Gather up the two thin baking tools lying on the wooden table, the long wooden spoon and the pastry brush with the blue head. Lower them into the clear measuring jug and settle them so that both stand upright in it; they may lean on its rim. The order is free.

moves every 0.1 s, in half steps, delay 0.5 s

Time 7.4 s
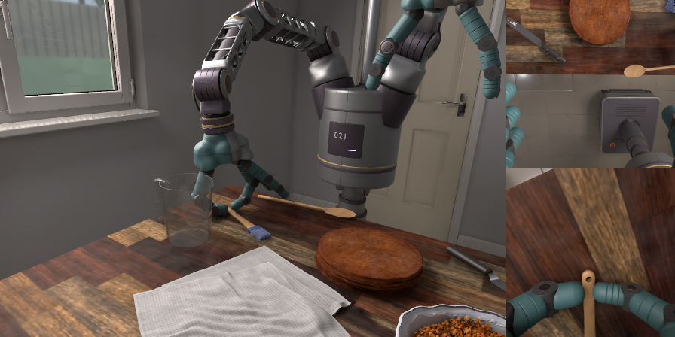C517 R488598474512599507585486551009t500478708i537658712m500515711r463658712e506464566 L597508444500600500419500559202t500620732i537383734m500383734r463383734e652380534

Ri500489506r500489506
Ri500489506r500490505
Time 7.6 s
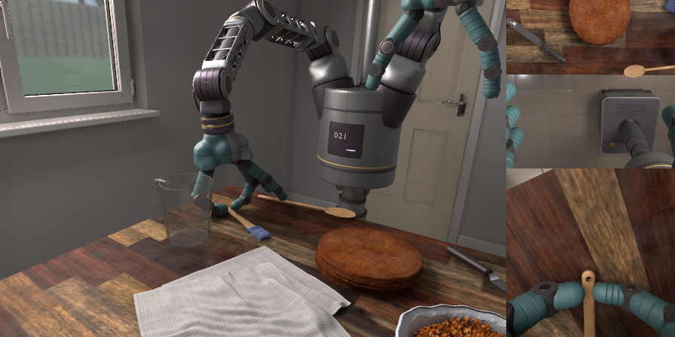C517 R488598474512599507585486551009t500478708i537652716m500515711r463652716e506463566 L597508444500600500419500559202t500620732i537383734m500383734r463383734e652380534

R500492503501500502500i500489506r500490505
R501480502503500505500i500489506
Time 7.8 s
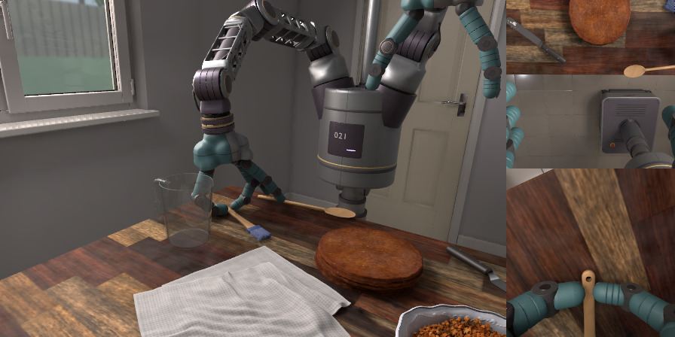C517 R488598474512599507585486551009t500478708i537645722m500515711r463645722e506463566 L597508444500600500419500559202t500620732i537383734m500383734r463383734e652380534

R502472499507500507500
R502468499509500509500i500494503
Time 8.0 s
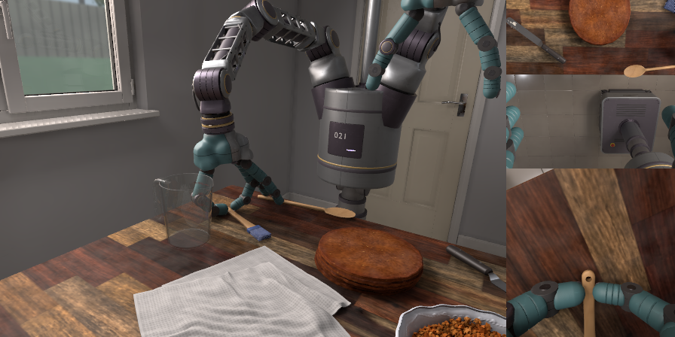C517 R488598474512599507585486551009t500478708i537641724m500515711r463638726e506464566 L597508444500600500419500559202t500620732i537383734m500383734r463383734e652380534

R511468505510502508500
R516466513510508508500
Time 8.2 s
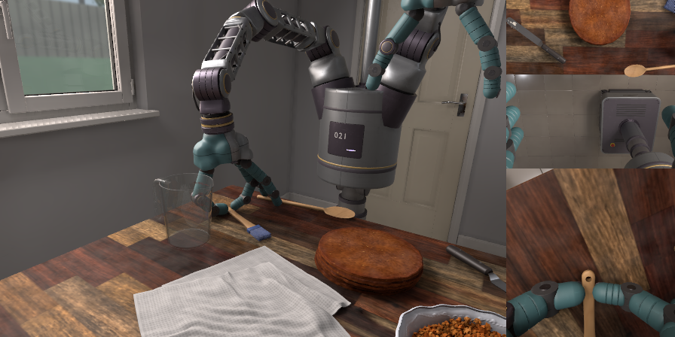C517 R489598474513599508585485551009t500478708i537638726m500515711r463631729e506464565 L597508444500600500419500559202t500620732i537383734m500383734r463383734e652380534

R532468524512518506500
R548470534513526505500
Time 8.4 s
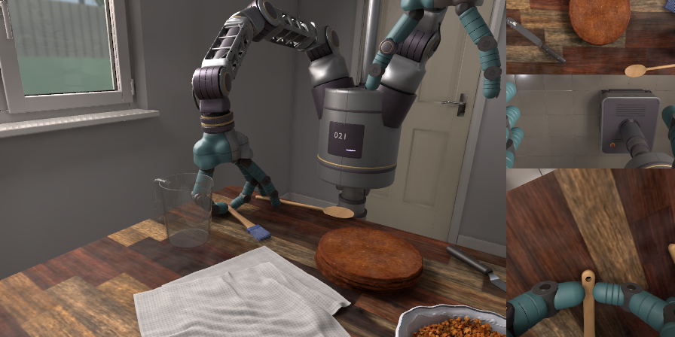C517 R489597474512599509585485550009t500478709i537631729m500515711r463626732e507464565 L597508444500600500419500559202t500620732i537383734m500383734r463383734e652380534

R559472539516530506500
R565472537516534506500
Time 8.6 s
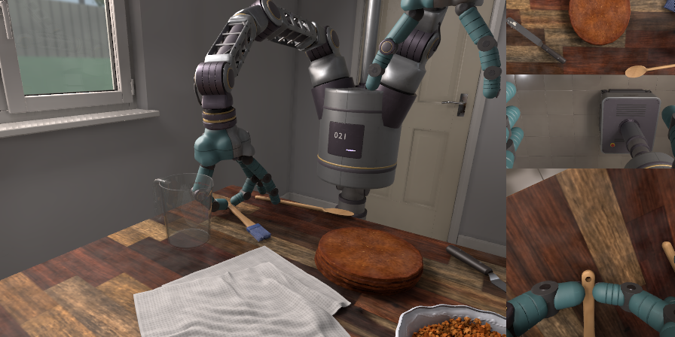C517 R489594474509599512586486550008t500478709i537627731m500515711r463625732e510464563 L597508444500600500419500559202t500620732i537383734m500383734r463383734e651380534

R567474534517534503500
R565474530517534500500
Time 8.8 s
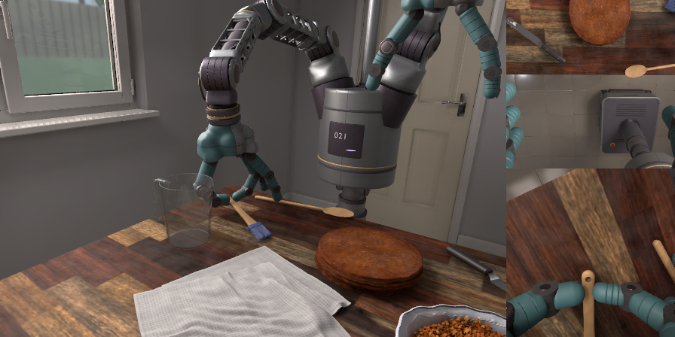C517 R490591475507598516587486547008t500478709i537625732m500515711r463625732e512462561 L597508443500600500419500559202t500620732i537383734m500383734r463383734e651380534

R564474526519534499500
R564472521519534499500
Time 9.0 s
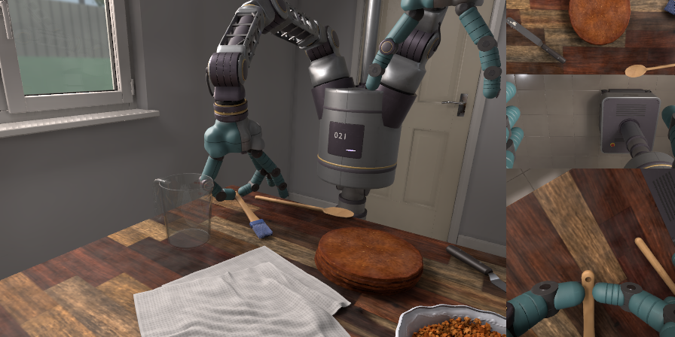C517 R495588478506598520592486537008t500478709i537625732m500515711r463625732e514457561 L597508444500600500419500559202t500620732i537383734m500383734r463383734e652380534

R561474518518534497500
R560474512517534496500
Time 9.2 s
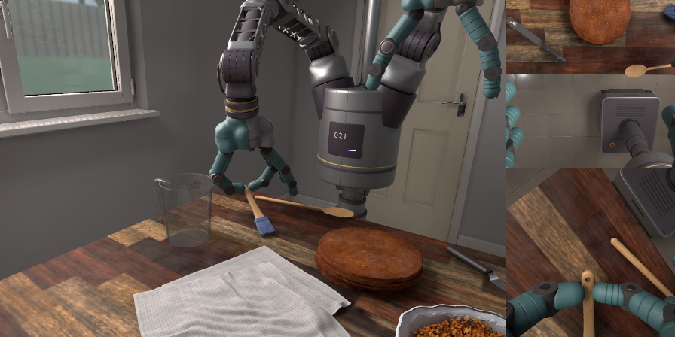C517 R502585482506597524596487525008t500478709i537625732m500515711r463625732e517452561 L597508444500600500419500559202t500620732i537383734m500383734r463383734e651380534

R557476509518534495500
R556478507518534495500
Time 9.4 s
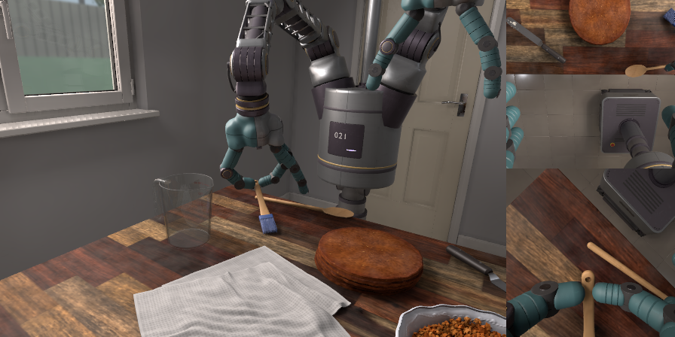C517 R509583485509595528599488511008t500478709i537625732m500515711r463625732e519449560 L597508444500600500419500559202t500620732i537383734m500383734r463383734e651380534

R554478504517534493500
R552478501514534492500
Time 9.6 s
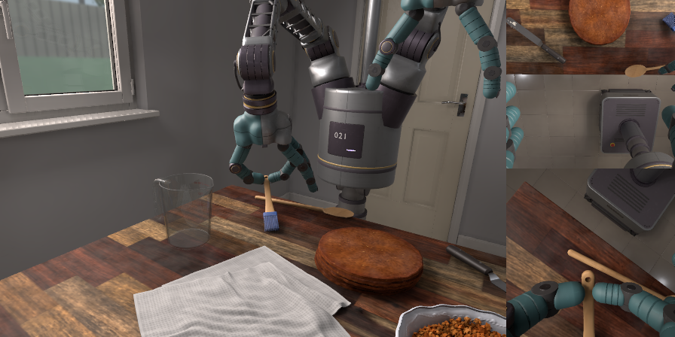C517 R516580488512594533599488497008t500478709i537625732m500515711r463625732e522448559 L597508444500600500419500559202t500620732i537383734m500383734r463383734e651380534

R547478497513534491500
R544478496515534490500
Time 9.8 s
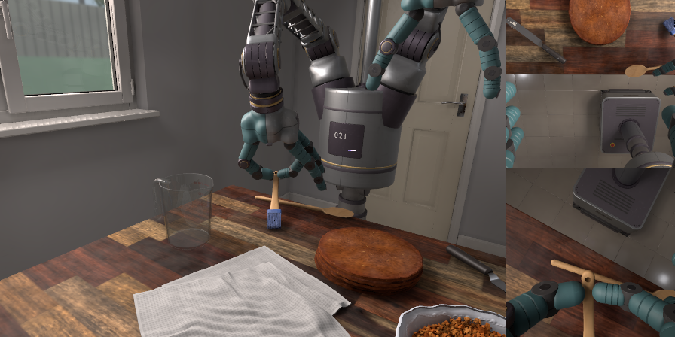C517 R523577489517592536598488484008t500478709i537625732m500515711r463625732e523449558 L597508444500600500419500559202t500620732i537383734m500383734r463383734e651380534

R540480494515536490500
R537480494514536488500
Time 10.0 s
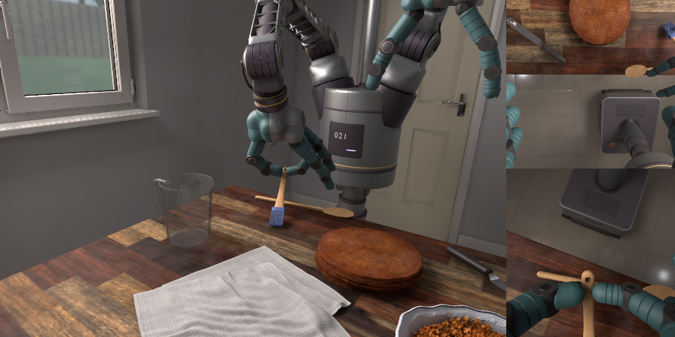C517 R529575490523589540595488470008t500478709i537625732m500515711r463625732e525451556 L597508444500600500419500559202t500620732i537383734m500383734r463383734e651380534

R531480493512534486500
R527480493511534488500
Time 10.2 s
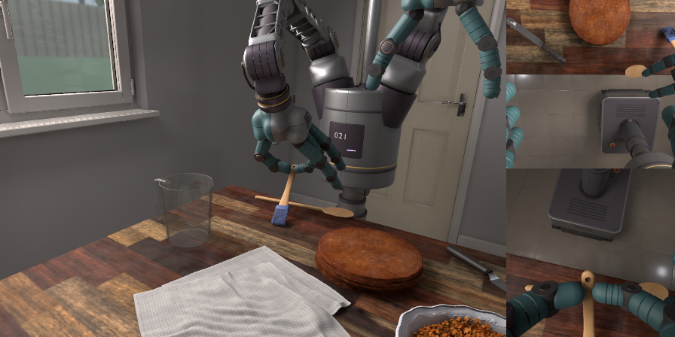C517 R535573489530586541590489458008t500478709i537625732m500515711r463625732e526452556 L597508443500600500419500559202t500620732i537383734m500383734r463383734e651380534

R523482491510534486500t500509494i500499500m500487493
R520482491510536486500
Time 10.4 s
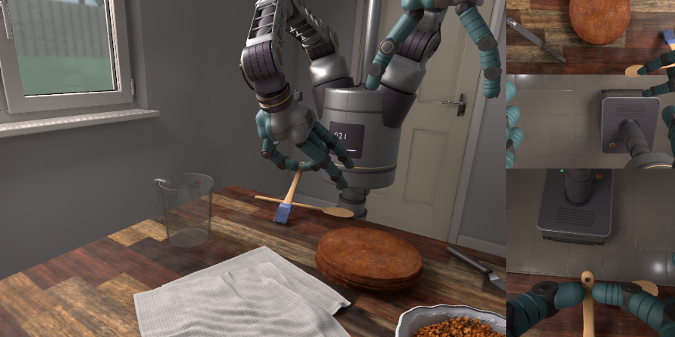C517 R540571489538583541583489446008t500478709i537625732m500515711r463625732e525455555 L597508444500600500419500559202t500620732i537383734m500383734r463383734e651380534

R516484491509536484500
R513482491509536484500
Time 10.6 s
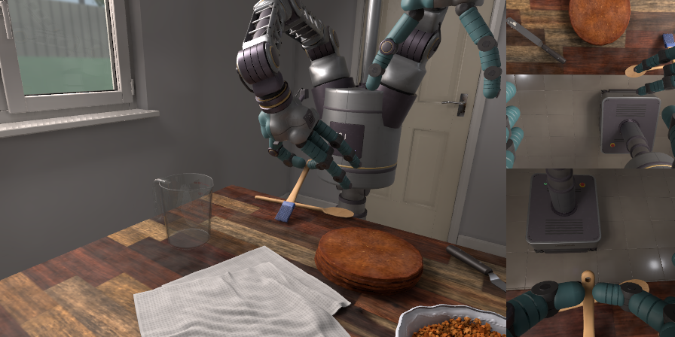C517 R544569487546579540575490434008t500478709i537625732m500515711r463625732e524457555 L597508443500600500419500559202t500620732i537383734m500383734r463383734e651380534

R502476489506536484500
R494466485505534482500
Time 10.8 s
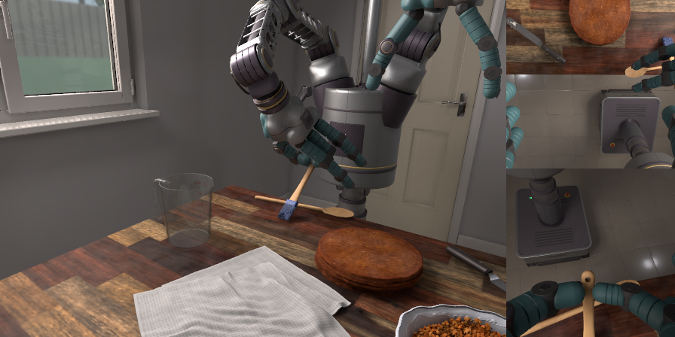C517 R548567486554576537565490425008t500478709i537625732m500515711r463625732e522458556 L597508444500600500419500559202t500620732i537383734m500383734r463383734e652380534

R478450476505534479500
R465436471507532478500
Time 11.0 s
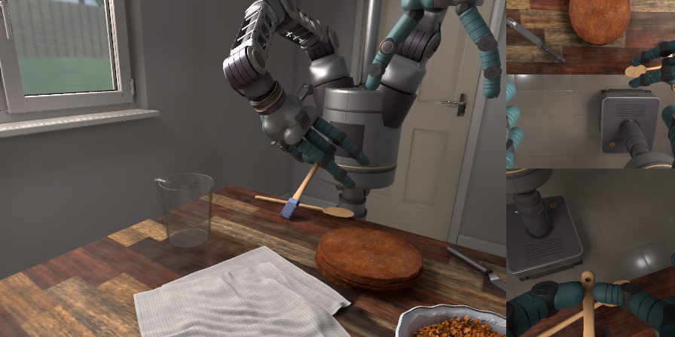C517 R550565484562572532555491417008t500478709i537624732m500515711r463625732e519458558 L597508444500600500419500559202t500620732i537383734m500383734r463383734e651380534

R452424466504532478500
R447418466503532476500
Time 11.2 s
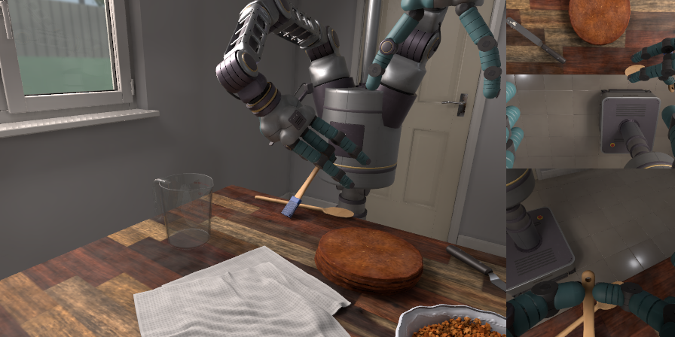C517 R552563483569567526543492410008t500478709i537624732m500515711r463625732e515458560 L597508444500600500419500559202t500620732i537383734m500383734r463383734e651380534

R440418466502532474500
R435422470502532474500
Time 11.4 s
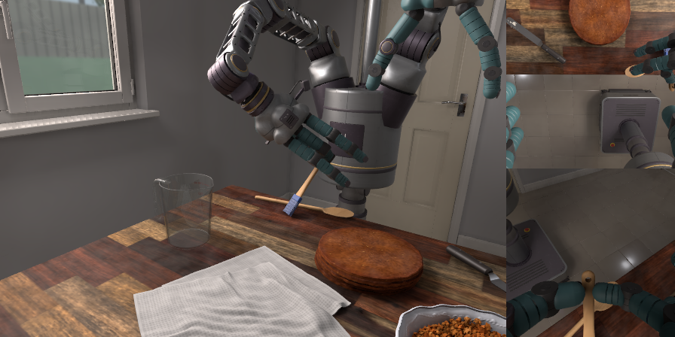C517 R552560481576563519530492405008t500478709i537624732m500515711r463625732e510457564 L597508444500600500419500559202t500620732i537383734m500383734r463383734e651380534

R431428470500532476500
R426434471497532475500
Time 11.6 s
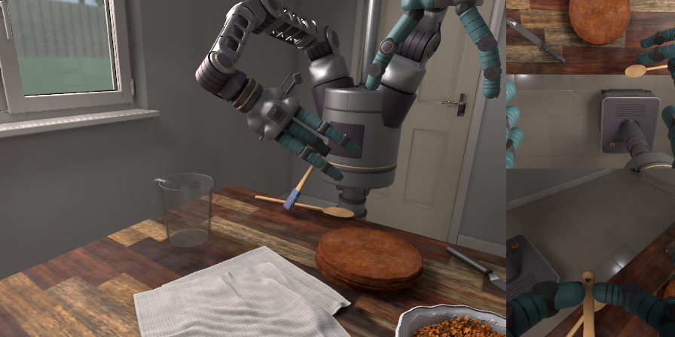C517 R549553477582556511518493402008t500478709i537624732m500515711r463625732e506458566 L597508444500600500419500559202t500620732i537383734m500383734r463383734e652380534

R420440473496532476500
R415446476495534479500
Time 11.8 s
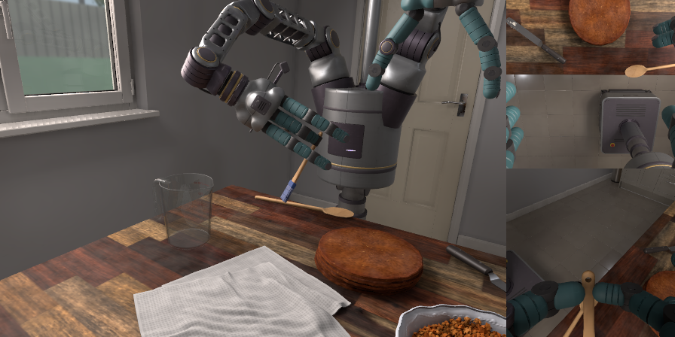C517 R544545472587550502506493400008t500478709i537624732m500515711r463625732e502459570 L597508443500600500419500559202t500620732i537383734m500383734r463383734e652380534

R412452476495536479500
R409458478493536480500
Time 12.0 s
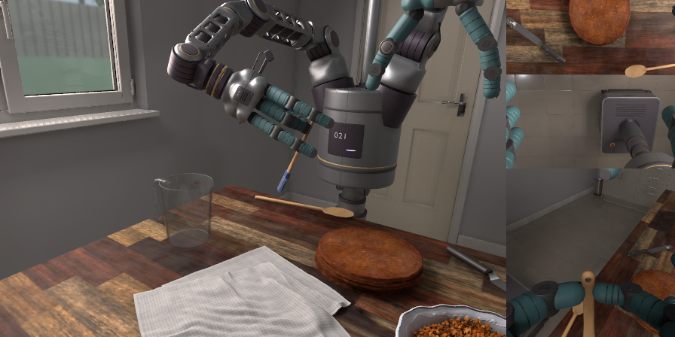C517 R537536468590542492494495400008t500478709i537624732m500515711r463625732e498460573 L597508444500600500419500559202t500620732i537383734m500383734r463383734e652380534

R406462478492536481500e466518538
R405466479492536481500
